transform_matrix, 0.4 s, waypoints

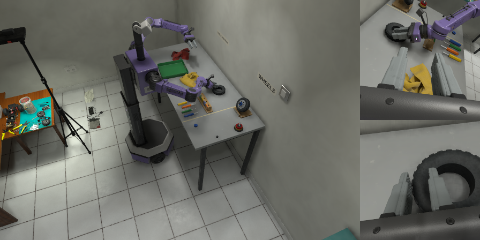R 657 -220 46, 85 4 -53, 5 -100 0, 28. L 582 96 293, 0 -93 -36, -97 -9 22, 38. Base. Camera -376 -1651 1523, 28 60 -75, 90 -43 -2
right matrix: 0.529 0.051 0.847 0.657 0.025 -0.999 0.045 -0.220 0.848 -0.003 -0.530 0.046; gripper: 0.028
left matrix: 0.237 -0.972 0.003 0.582 -0.345 -0.087 -0.935 0.096 0.908 0.221 -0.355 0.293; gripper: 0.038
base: 0.000 0.000 0.000

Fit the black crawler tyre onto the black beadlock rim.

right matrix: 0.530 0.042 0.847 0.655 0.020 -0.999 0.037 -0.224 0.848 -0.003 -0.530 0.069; gripper: 0.018
left matrix: 0.211 -0.977 -0.015 0.562 -0.378 -0.068 -0.923 0.089 0.901 0.200 -0.384 0.278
